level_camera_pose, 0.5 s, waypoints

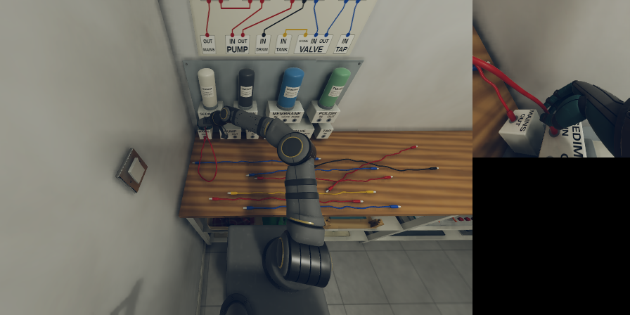R -158 539 610, -15 84 53, -99 -17 -1, 6, tips 13 29 104, 20 47 105, 5 48 105. Base. Head 0 52. Camera 1536, 0 79 61, 100 0 0
R460635403485584553401483499006t500500500i500500500m500500500 B500500500 E500500

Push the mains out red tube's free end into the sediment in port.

R461635404485584553401483499000t503527487i496485494m499485492
